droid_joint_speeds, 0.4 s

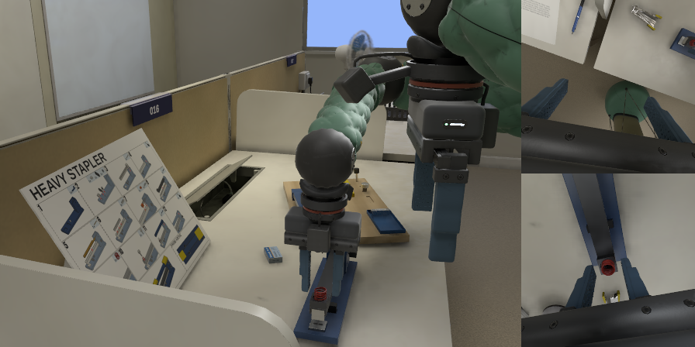R joints 102 17 -99 101 -80 82 0, 700 128 92, 0 1 -100, -99 13 0, 37. L joints 110 68 -81 120 -69 110 -125, 589 372 309, 0 0 -100, 0 -100 0, 110. Torso joints 458. Camera 678 847 500, 16 -94 -30, -99 -16 0

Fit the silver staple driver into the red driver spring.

[0.12, 0.26, 0.04, 0.20, 0.10, 0.10, -0.13, 0.66, 0.00, 0.00, 0.00, 0.00, 0.00, 0.00, 0.00, 0.00, 0.001]
